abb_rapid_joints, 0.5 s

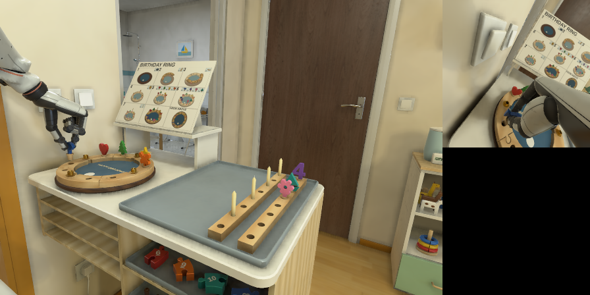R joints -55 18 97 -60 54 73, 518 489 113, 7 9 -99, 100 -5 7, 0, tips 23 53 176, 24 80 178, 9 64 89, -15 61 79, -31 59 73. Torso joints 387. Base. Camera 53 -385 326, 84 49 -24, 51 -86 4
MoveAbsJ [-55.3,17.8,97.2,-59.8,53.6,73.3], vmax, fine, tool0;
g_MoveTo 0.0;
Set_thumb [22.6,53.2,176.3];
Set_index [23.5,79.5,178.1];
Set_middle [9.5,64.3,88.9];
Set_ring [-14.7,60.6,79.4];
Set_little [-31.0,59.0,72.5];
Set_torso [387.0];
Set_base [0.0,0.0,0.0];

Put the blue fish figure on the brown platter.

MoveAbsJ [-55.3,18.5,97.7,-60.2,52.0,75.4], vmax, fine, tool0;
Set_thumb [23.8,62.1,173.5];
Set_index [24.7,70.7,175.3];
Set_middle [9.4,64.4,89.0];
Set_ring [-14.3,60.5,79.3];
Set_little [-30.2,58.6,73.5];
Set_base [0.1,0.1,0.0];
